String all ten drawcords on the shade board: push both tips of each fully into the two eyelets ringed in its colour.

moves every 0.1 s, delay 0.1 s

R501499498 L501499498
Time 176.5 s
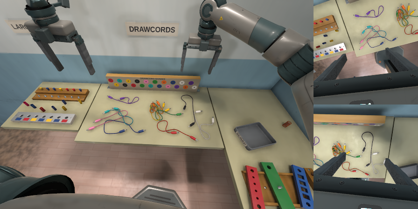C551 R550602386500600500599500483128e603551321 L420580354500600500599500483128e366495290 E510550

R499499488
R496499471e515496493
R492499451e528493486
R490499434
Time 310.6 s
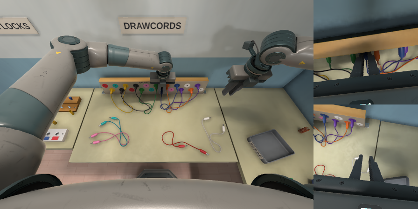C556 R583619343500598520600500501020e655547285 L508657376500598517600500501012e431566340 E500556

hold
hold
L498500515504500499500
hold
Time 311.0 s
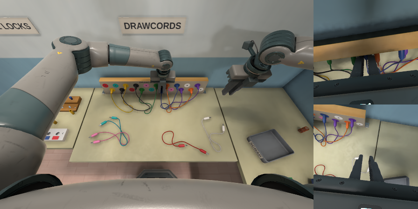C556 R583619344500598520600500501020e655547286 L508657378499599517600501501012e431567341 E500556

hold
hold
L498499508
L498499502
L498499499
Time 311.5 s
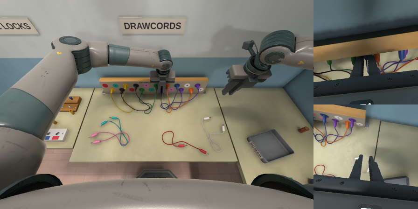C556 R583619344500598520600500501020e655547286 L508657377500598517600500501012e430567340 E500556

L499499497
L499499497
hold
hold
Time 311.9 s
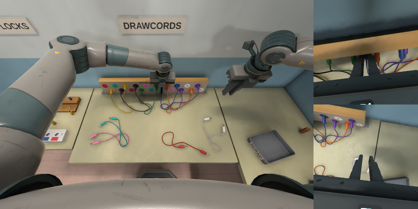C557 R583619342500598520600500501020e655546284 L508657375500598520600500501012e429566339 E500556

hold
hold
L499499497500500500510
L499499497500500500505
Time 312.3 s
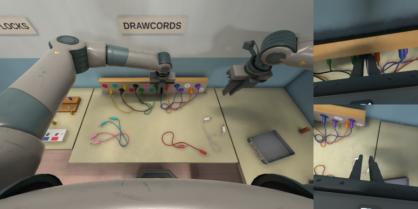C557 R583619342500598520600500501020e655546284 L508657375500598520600500501020e429566339 E500556

L499496496
L499485490
L497472483500498500500
L492464470500491500500
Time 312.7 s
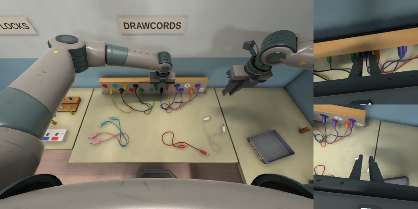C557 R583619342500598520600500501020e655546284 L508654373500598520600500501017e428564339 E500556

L484463458500481500500
L467474454500472500500
L451485457500467500503
L438497462499464500500
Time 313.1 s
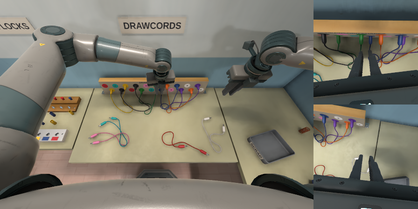C557 R583619343500598520600500501020e655546284 L497644359494598520595499531017e420559338 E500556

L432504467499464500500
L430507469499463501500e450507485
L429508469499463501500e449506482
L429508470499463501500
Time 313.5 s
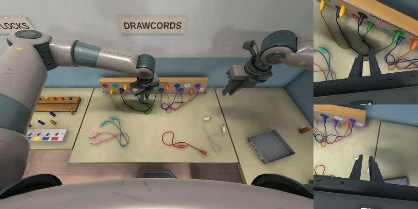C557 R583619343500598520600500501020e655546284 L478646350488598516578499563020e404560333 E500556

L430508470499463500500
L430510470500463501500
L431512470500464501500
L436518472500465501500
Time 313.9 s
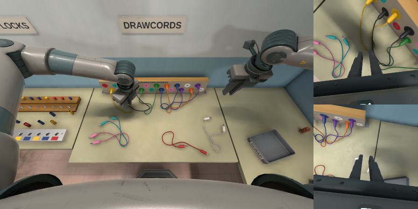C557 R583619343500598520600500501020e656546284 L455649340482598510545499589020e385563324 E500556

L444524476500468500500
L459530482499477500500
L474530489499487500500e485515485
L488522494
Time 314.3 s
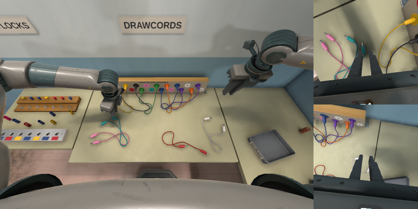C557 R584619343500598520600500501020e656546284 L440658334480598503517500599020e373569315 E500556

hold
hold
hold
hold
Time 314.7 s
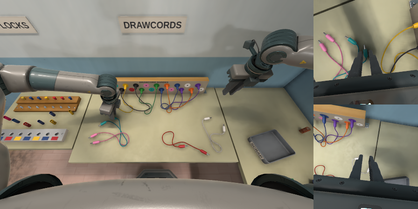C557 R584619343500598520600500501020e656546284 L439660333480598503516500599020e373569314 E500556

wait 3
L500500500
hold
hold
L500499499
hold
hold
L500509498501499500500
L500518497
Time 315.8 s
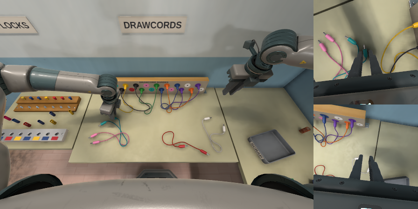C557 R584619343500598520600500501020e656546284 L439660334480598503516500599020e373570314 E500556

L500520497
L499514498500499500500
hold
L499502499500500500480
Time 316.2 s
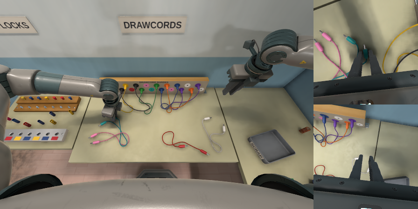C557 R584619343500598520600500501020e656546284 L439666333480598503515500599020e374573314 E500556

L500500498500500500500
hold
L500499499
L500497499
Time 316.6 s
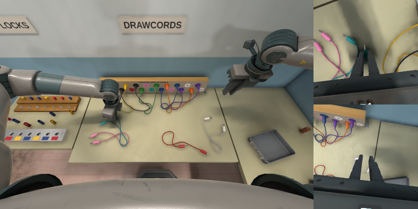C557 R584619343500598520600500501020e656546284 L439666333480598503515500599012e374573314 E500556

L502484500500503500500
L506469502500508500500
L517455509500519500500
L531451515500530500500e521467522
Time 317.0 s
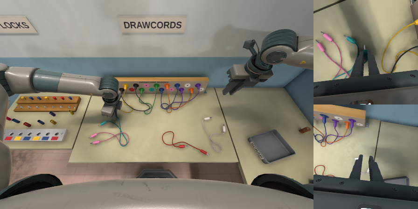C557 R584619343500598520600500501020e656546284 L441659334480598505523500597012e374569316 E500556

L546458523500539500500
L557469527500542500500
L563480531500543500500
L566486532500543500500
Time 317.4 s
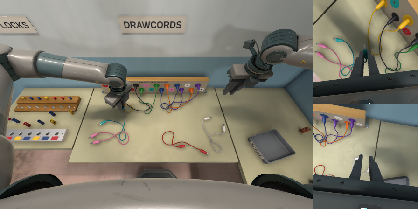C557 R584619343500598520600500501020e655546284 L458647343484598513563500578012e387560325 E500556

L567488532500543500500
L566489532501543499500
L564495534501543499500e547491519
L559503537501542499500
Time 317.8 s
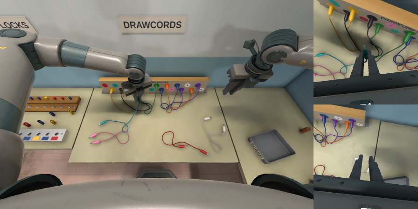C557 R583619343500598520600500501020e655546284 L480644354492598518592501539012e403557334 E500556

L544518538500537499500
L528530537500529499500
L512535531501518499500
L503530523
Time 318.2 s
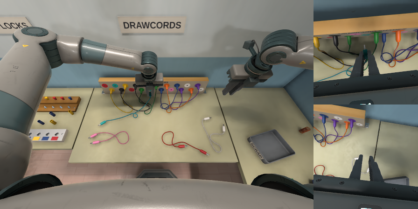C557 R583619343500598520600500501020e655546284 L492652366499598519600500503012e413560336 E500556

L498520513
hold
hold
hold
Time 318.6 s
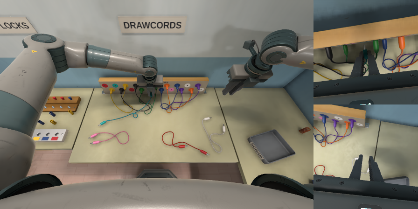C557 R583619342500598520600500501020e655546284 L492657369500598521600500501012e414564336 E500556

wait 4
L498499498
hold
hold
L499499499
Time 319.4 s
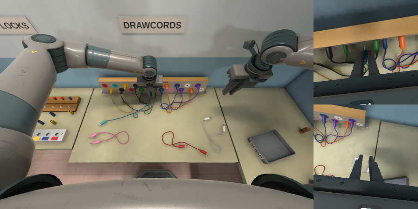C557 R583619343500598520600500501020e655546284 L492657369500598521600500501012e413564336 E500556

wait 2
L500499503
L500499506
L500499509
L500499511
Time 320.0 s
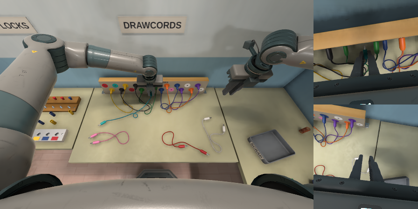C557 R583619343500598520600500501020e655546284 L492657371500598520600500501012e414564336 E500556

L500499513
L499499516500500500500
L499499519
L499499521
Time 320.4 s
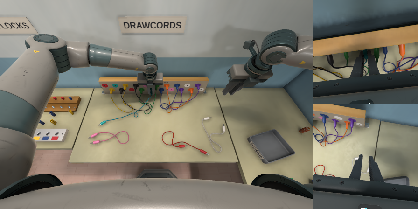C557 R583619343500598520600500501020e655546285 L492657375500598518600500501012e416564338 E500556

L498499519
hold
L498500516
hold
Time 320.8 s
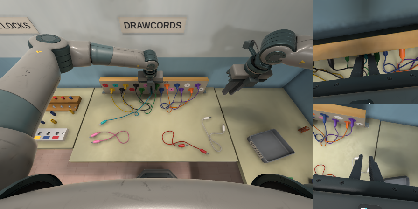C556 R583619344500598520600500501020e655546286 L492657377500599517600500501012e417564339 E500556

hold
L498499508
L499499502
L499499499
L499499496
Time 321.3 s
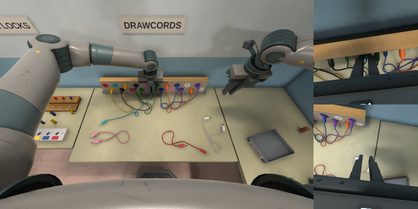C557 R583619343500598520600500501020e655546285 L492657376499598518600500501012e416564338 E500556

hold
R499498498501500500500
hold
hold
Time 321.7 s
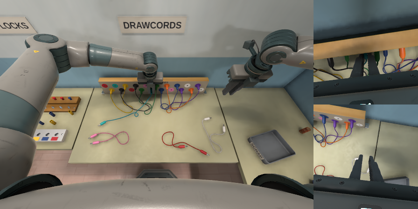C557 R583619342500598521600500501020e655546283 L492657375500598520600500501012e415564336 E500556

hold
R499499498 L499498496500501500510
L499498496500501500505
hold
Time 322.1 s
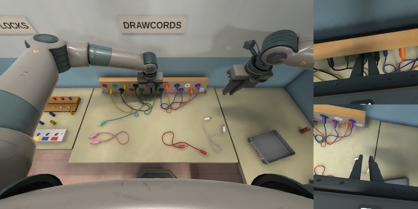C557 R583619342500598521600500501020e655546283 L492657375500598520600500500012e415564336 E500556

L499498496500500500500
hold
hold
L499492495
